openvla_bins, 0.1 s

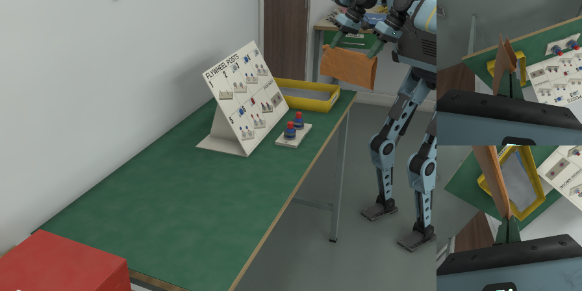R 459 -395 1831, -44 76 48, -74 -1 -67, 2. L 565 -332 1703, -43 77 47, -75 -1 -66, 2. Base. Camera 721, -4 -89 -46

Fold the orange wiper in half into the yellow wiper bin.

128 128 128 128 128 128 7 128 128 128 128 128 128 7 125 121 130
